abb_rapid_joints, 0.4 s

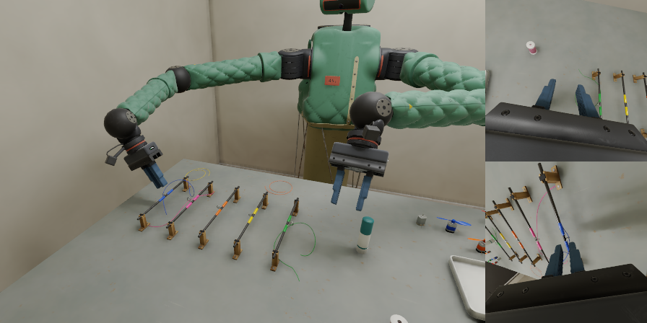R joints 83 65 -87 75 116 -79 -161, 852 -570 876, 5 48 -88, -21 -85 -48, 13. L joints 87 23 -85 86 58 -67 -130, 978 -52 960, 58 -19 -79, -31 -95 0, 40. Torso joints 582. Camera 1506 -152 1304, -87 -21 -44, -22 97 -2
T_ROB_R: MoveAbsJ [83.1,64.6,-86.5,74.5,115.6,-79.1,-160.9], vmax, fine, tool0;
T_ROB_R: g_MoveTo 13.4;
T_ROB_L: MoveAbsJ [86.5,22.7,-84.7,85.6,58.1,-66.9,-130.4], vmax, fine, tool0;
T_ROB_L: g_MoveTo 40.0;
Set_torso [581.5];

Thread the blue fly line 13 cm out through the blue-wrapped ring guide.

T_ROB_R: MoveAbsJ [83.7,65.8,-87.3,77.6,112.7,-74.1,-151.9], vmax, fine, tool0;
